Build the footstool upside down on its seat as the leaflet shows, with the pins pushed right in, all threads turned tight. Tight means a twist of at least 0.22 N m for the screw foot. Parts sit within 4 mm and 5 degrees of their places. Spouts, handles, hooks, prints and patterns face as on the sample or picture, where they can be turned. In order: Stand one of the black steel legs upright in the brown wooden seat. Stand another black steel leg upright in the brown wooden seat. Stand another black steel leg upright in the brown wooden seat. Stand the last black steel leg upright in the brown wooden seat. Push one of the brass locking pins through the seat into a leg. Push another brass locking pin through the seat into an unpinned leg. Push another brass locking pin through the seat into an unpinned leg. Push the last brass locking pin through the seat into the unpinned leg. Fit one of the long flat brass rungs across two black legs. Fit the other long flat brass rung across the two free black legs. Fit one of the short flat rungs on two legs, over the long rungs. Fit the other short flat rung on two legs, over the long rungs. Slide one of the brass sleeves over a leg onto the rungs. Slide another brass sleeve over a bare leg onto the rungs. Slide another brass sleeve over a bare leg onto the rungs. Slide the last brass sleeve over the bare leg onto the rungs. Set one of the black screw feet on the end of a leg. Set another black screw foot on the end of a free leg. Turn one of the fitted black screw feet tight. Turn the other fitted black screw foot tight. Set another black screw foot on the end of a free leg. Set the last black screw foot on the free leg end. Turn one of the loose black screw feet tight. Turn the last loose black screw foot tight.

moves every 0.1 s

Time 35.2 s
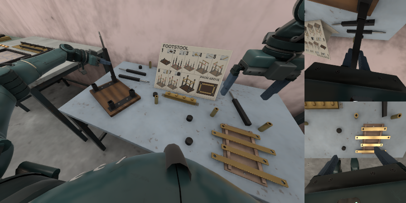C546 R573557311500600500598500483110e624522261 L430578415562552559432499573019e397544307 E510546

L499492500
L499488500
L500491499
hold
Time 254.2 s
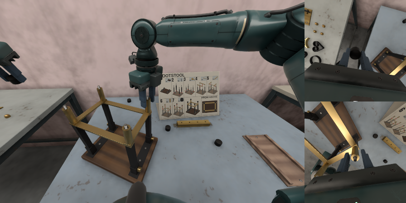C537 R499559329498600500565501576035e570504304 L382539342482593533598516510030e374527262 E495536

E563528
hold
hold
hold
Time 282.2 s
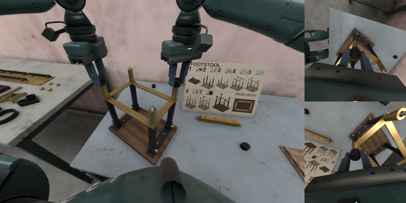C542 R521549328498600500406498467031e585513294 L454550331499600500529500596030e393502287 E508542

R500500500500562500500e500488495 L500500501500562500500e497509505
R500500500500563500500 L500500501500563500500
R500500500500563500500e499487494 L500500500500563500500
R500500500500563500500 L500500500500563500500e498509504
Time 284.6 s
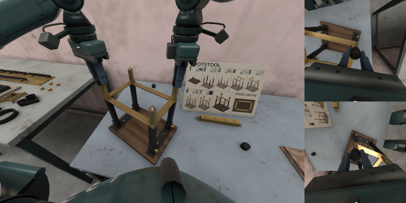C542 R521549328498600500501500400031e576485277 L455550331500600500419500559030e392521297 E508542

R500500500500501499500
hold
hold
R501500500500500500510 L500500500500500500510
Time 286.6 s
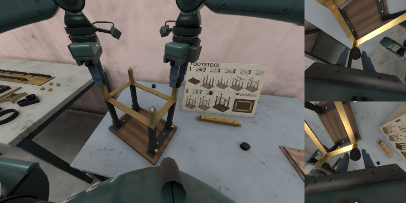C542 R521549328498600500559501581039e585503289 L455550331500600500530500405039e392513294 E508542

R499501500500437500500 L500500500500437500500e501491495
R499500500500437500500 L500499501500437500500
R500500500500437500500e501512506 L500499501500437500500
R500500500500437500500 L500500500500437500500
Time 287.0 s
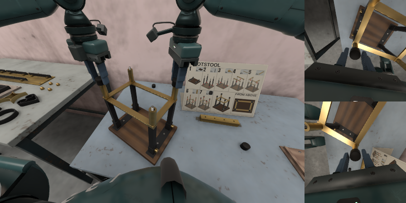C542 R521549328498600500474500597039e585508292 L455550331500600500593500464039e392510292 E508542

R500500499500437500500e500510505 L499500500500437500500e501491495
R499501499500437500500 L499500500500437500500
R500500500501437500500 L499500500500437500500e501490494
R500500500500438500500e499507504 L500500500500437500500
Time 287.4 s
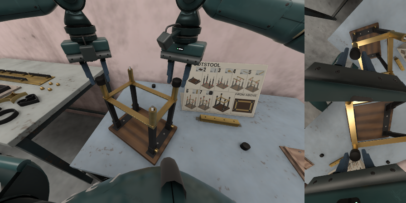C542 R521549328498600500408498540039e585513294 L454550331499600500586500551039e392507290 E508542

R500500500500438500500e500499500 L500500500500437500500
R500500500500437500500 L500500500500437500500
R500500500501437500500e500505502 L500500499500437499500
R500500500500444500495 L500500499500445499495
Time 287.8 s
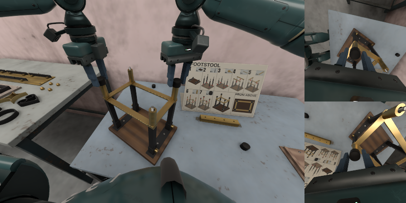C542 R521550328499600500411499455039e585515295 L454550331500600500515500599038e393503288 E508542

R500500500500467500500 L500500500500467500500
R500500500500488500495 L500500500500488500495
R500500500
R500500500500500500495 L500500500500500500495
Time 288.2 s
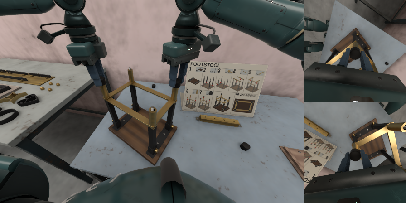C542 R521550328499600500421499438031e585516295 L454550331500600500496500600031e393502287 E508542

R500500500
R500500500500508500495 L500500500500508500495e501499499
R500500500500530500504e500493497 L500500500500530500500
R500500500500551500500 L500500500500551500504
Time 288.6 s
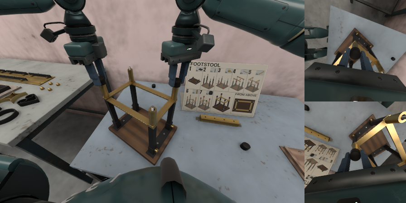C542 R521549328499600500408499462030e585515295 L454550331500600500523500597031e393502287 E508542

R500500500500561500500e501489495 L500500501500561500500
R500500500500563500500 L500500501500563500500
R500500500500563500500e500488495 L500500500500563500500e498508505
R500500500500563500500 L500500500500563500500
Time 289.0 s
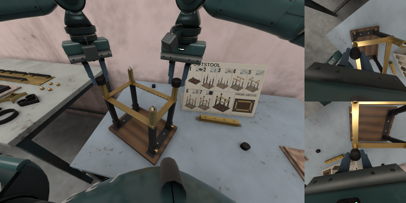C542 R521549328498600500407499538030e585511293 L455550331500600500585500553031e392506290 E508542

R500500500500563500500e499486494 L500500500500563500500
R500500500500563500500 L500500500500563500500
R500500500500563500500e498486493 L500500500500563500500e499507503
R501500500500563500500 L500500500500563500500
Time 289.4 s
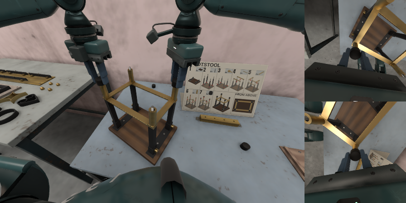C542 R521550328498600500471499596030e585506290 L455550331500600500594500467031e392510292 E508542

R501500500500563500500e497486493 L500500500500563500500
R501500500499563500500 L500500500500563500500
R500500500499563500500e495485492 L500500500500563500500e499506503
R500500500500563499500 L500500500500563500500
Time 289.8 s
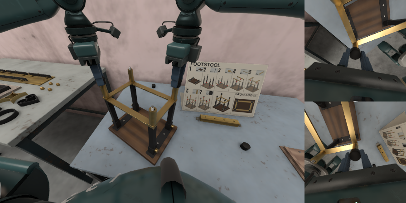C542 R521550328498600500566501575030e584500287 L455550331500600500523500403031e392513294 E508542

R500500500500563499500e494484491 L500500499500563500500
R501500500500563500500 L500500499500563500500
R501500500500563500500e493484490 L500500499500563500500e499506502
R501500500500563500500 L500500500500563500500
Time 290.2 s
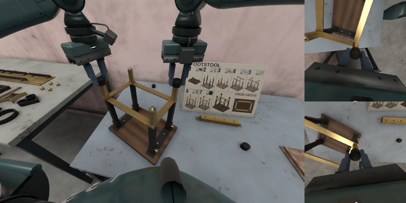C542 R521550328498600500600502507030e582494283 L455550331500600500447500415031e392516295 E508542

R501500500500563500500e490483489 L500500500500563500500
R501500500500563500500 L500500500500563500500
R501500499500564500500e489483488 L499500500500563500500e499506502
R502500500500565500500e492489491 L499500500500564500500
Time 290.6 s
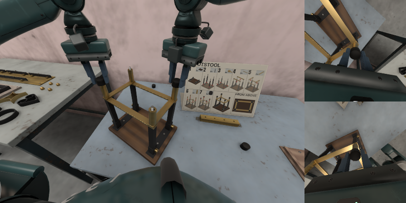C542 R520550328498600500570501428031e577488279 L455550331500600501401500487031e392519296 E508542

R502500500500566500504e497496496 L499500500500564500500
R502500500500559500500 L499500500499558500504
R501500500500536499500e499498499 L499500499499536500500
hold
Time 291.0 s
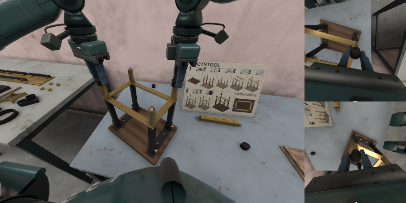C542 R521550328499600500502500400031e576486278 L455550331500600500417500556031e392521298 E508542

R499500500500504500500
hold
hold
hold
R499500500500502500515 L499500499500502500515
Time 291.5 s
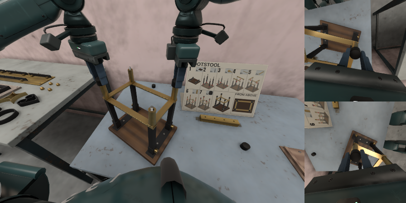C542 R521550328499600500501500400031e576486278 L455550331500600500418500557031e392521298 E508542

hold
R499500500500501500500
hold
hold
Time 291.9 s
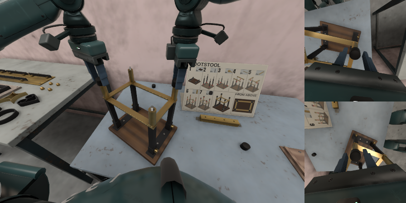C542 R521550328499600500500500400046e576486278 L454550331500600500419500558046e392521297 E508542

hold
R500493500 L500493500
R502484500500499500505 L499483501501500500505
R508474498500496500500 L493473508504498499500e501484494
R518470495500491500500 L484469518508495499500e496481488
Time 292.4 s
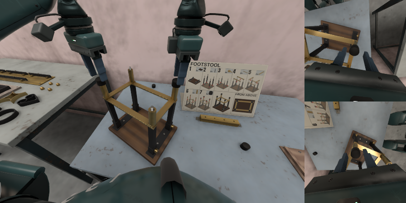C542 R521545328499600500501500400046e577485277 L454546331500600501419499558051e392518297 E508542

R536482491500481500500 L470479532514490497500e487494484
R552499489500472500500 L459494544519487496500e478509480
R558515488499467500500 L453507550522486495500
R557523487499466500500e551523483 L453511550523486495500
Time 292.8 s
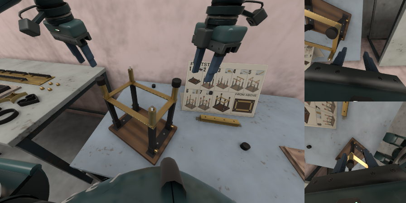C542 R541541323498600500537501407051e594488270 L439540348504596527410492542051e385520289 E508542

R554530486500466500500e548526482 L453516549522485495500
R550535487500466500500e544529482 L453520548522485495500
R547540489500466499500e539532483 L455523547522486495500
R544543489500466499500e534533483 L455526546522487495500
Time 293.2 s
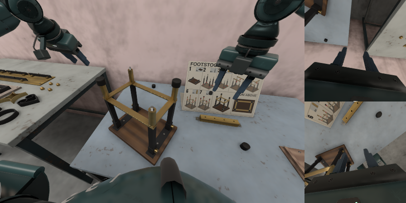C542 R559554319498600500572502430051e613501263 L422546366503585552403490523051e377529281 E508542

R542546489500466499500e531535482 L456528545521487495500
R541548490500467500500e527534481 L457529543521488494500
R540548490499467500500 L461528539519490494500
R539548489500467500500 L466524533517491494500
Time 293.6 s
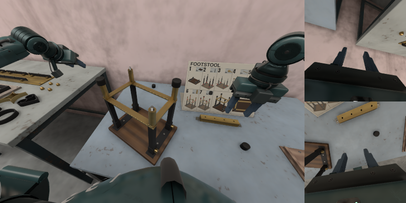C542 R579575314498600500597502477051e625515254 L402558386498565576400495501051e374536276 E508542

R539548489500467500500e520539477 L476518524513494496500
R540548490500467499500 L485511515508496497500
R539547490500467499500 L494505507504498498500
R538546490500468500500 L498502503
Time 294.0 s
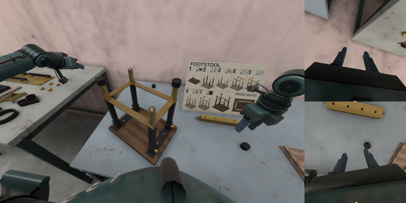C542 R595595310499600500597501524051e632529245 L395563393495555584400500494051e373538276 E508542

R534542491500471500500
R529535493500476500500
R520524495501483500500
R512514497501490500500e502510493
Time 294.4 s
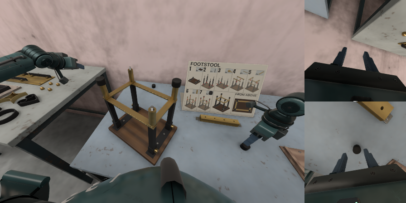C542 R607610306498600501584501555051e634535239 L395563393495555584400501494051e373538276 E508542

R506506499500495499500
R502502500
hold
hold
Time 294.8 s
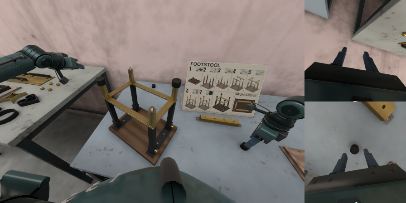C542 R609612306499600501581500558051e634537238 L395563393495555584400501494051e373538276 E508542

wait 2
R499506499
R499512499
R499520498
R500523498
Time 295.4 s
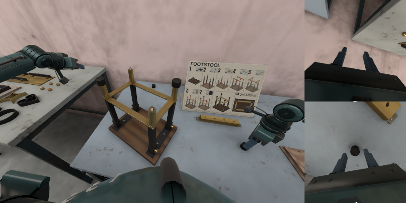C542 R608616306499600501581500558051e634538239 L395563393495555584400501494051e373538276 E508542

R500520499
R500513500e500505503
R500507500e500504501
R500502500e500502500
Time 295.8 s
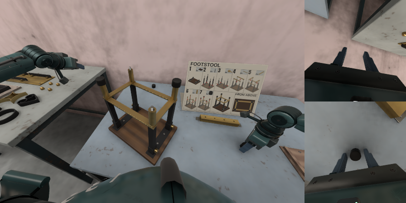C542 R608622305499600500581500558051e633540240 L395563393495555584400501494051e373538276 E508542

Re500500500
R500499500500500500460
R500500500500500500460
R500500500500500500460
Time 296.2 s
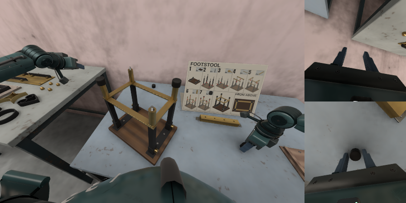C542 R608622305499600501581500558037e633540240 L395563394495555584400501494051e373538276 E508542

R500500500500500500462
hold
hold
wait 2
R500493501
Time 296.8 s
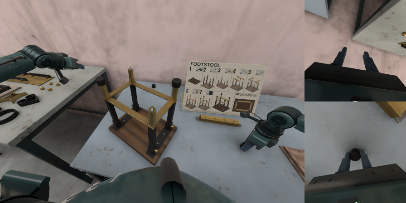C542 R608622305499600500581500558030e634540240 L395563393495555584400501494051e373538276 E508542

R499484501500499500500
R496471501500496500500
R491462500500491500500
R484454502500483500500
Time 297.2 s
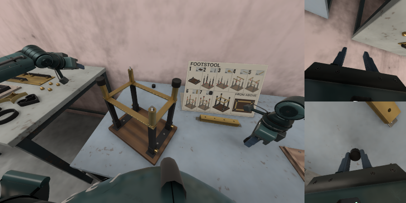C542 R607612306499600501577500563030e634538238 L395563393495555584400501494051e373538276 E508542

R477452503500475500500
R469450504500468500500
R464450504500464500500
R462450505499462500500
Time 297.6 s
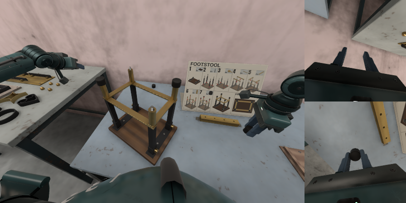C542 R593589307499600501538499593030e633534242 L395563394495555584400500494051e373538276 E508542

R461451505500461500500e490476525
R459453506500461501500e488474526
R457454507501461501500e485474528
R455456509502461501500e482476531
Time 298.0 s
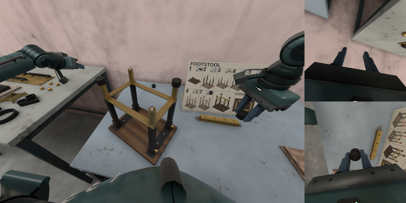C542 R576569310498600502482498598030e628523253 L395563393495555584400500494051e373538276 E508542

R453458510502461500500e479475532
R452461511503462500500e475475532
R450463512503462501500e472476531
R449465512504462501500e469478530
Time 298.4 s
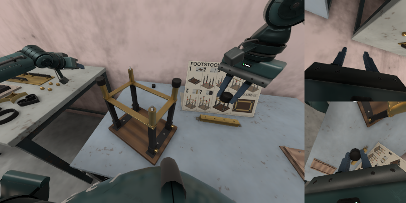C542 R556553314496600505433494574030e618513266 L395563393495555584400500494051e373538276 E508542

R447467513505463500500e466480531
R446469514506463500500e463482530
R445472515506464500500e460484529
R444474516507465499500e457486526
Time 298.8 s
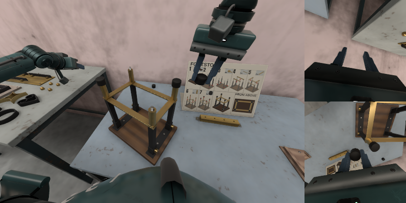C542 R533540320493599511405490530030e603505279 L395564393495555584400500494051e373538276 E508542

R443477517507465499500e454488524
R443478518508466498500e453490522
R444480518508468498500e452491519
R450483515508471498500e457493514
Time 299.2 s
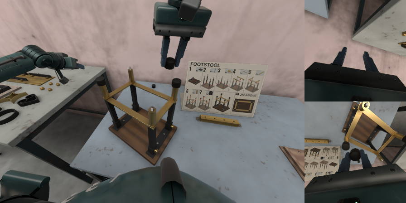C542 R510531327490598517402493482030e583501288 L395563394495555584400500494051e373538276 E508542

R458486513507476498500e463495509
R471490509505484499500e474497505
R483494506503490499500
R493497503502495500500
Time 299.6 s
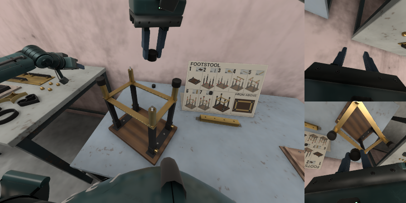C542 R499528331488597521408497462030e571499291 L395564393495555584400501494051e373538276 E508542

R498499501
hold
hold
B499501497
B496504489
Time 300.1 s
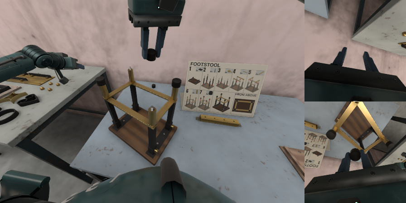C542 R499527331487597522408497461030e570499291 L395563393495555584400501494051e373538276 E508542

B493510477
B489516464
B486521453
B483525443
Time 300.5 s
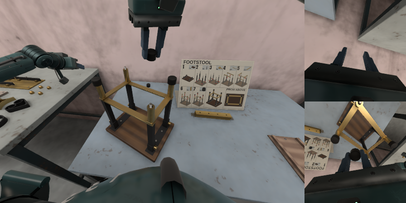C542 R499527331487597522408497461030e570499291 L395563393495555584400501494051e373538276 E508542

B481529434
B479533427
B477535422
B477536420
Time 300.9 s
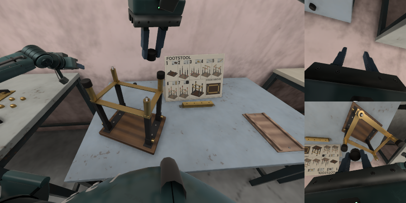C542 R499527331487597522408497461030e570499291 L395563394495555584400501494051e373538276 E508542

B477536419
B478536420
B478534423
B480532429
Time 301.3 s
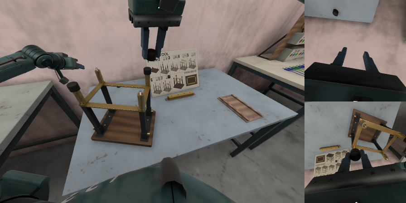C542 R499527331487597522408497461030e570499291 L395563394495555584400501494051e373538276 E508542

B481528436
B484524445
B487519455
B490515466
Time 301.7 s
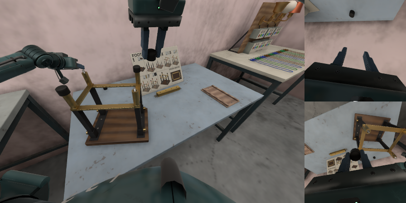C542 R499527331487597522408497461030e570499291 L395563394495555584400500494051e373538276 E508542

B493509478
hold
hold
hold
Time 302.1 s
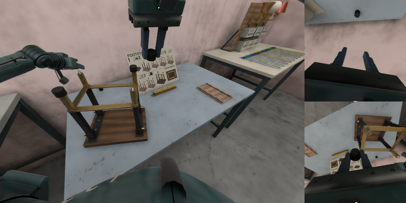C542 R499527331487597522408497461030e570499291 L395563394495555584400500494051e373538276 E508542

hold
hold
hold
L500501500
R500505500e500505500 L500505500e500505500
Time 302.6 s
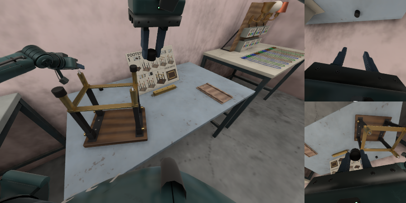C542 R499527331487597522408497461030e570499291 L395564394495555584400501494051e373538276 E508542

R500513500e500513500 L500513500e500513500
R500521500e500521500 L500521500e500520500
R500524500e500524500 L500525500e500523500
R500523500e500523500 L500523500e500524500
